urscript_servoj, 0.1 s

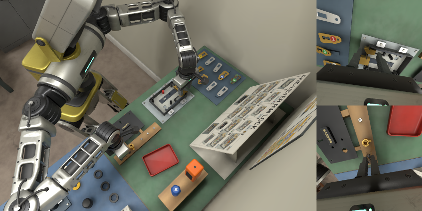R joints 97 68 -103 141 -94 83 -167, 285 -223 49, 1 0 -100, 86 -50 1, 10. L joints 87 35 -90 98 88 -89 34, 452 132 51, -1 0 -100, -47 -88 0, 44. Torso joints 381. Base. Camera 551 -396 896, -20 43 -88, 95 31 -6
servoj([1.6943, 1.1811, -1.8056, 2.4563, -1.6403, 1.4558, -2.9095]) # right
rq_move(232) # right
servoj([1.5162, 0.6176, -1.5647, 1.7067, 1.5337, -1.5592, 0.5979]) # left
rq_move(154) # left
set_torso([0.381])
set_base([0.000, 0.000, 0.0000])

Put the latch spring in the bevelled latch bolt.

servoj([1.7171, 0.9971, -1.7439, 2.3781, -1.5573, 1.4781, -2.8112]) # right
rq_move(236) # right
servoj([1.5452, 0.6386, -1.5351, 1.6799, 1.5641, -1.6003, 0.7242]) # left
set_base([0.000, 0.000, -0.0001])
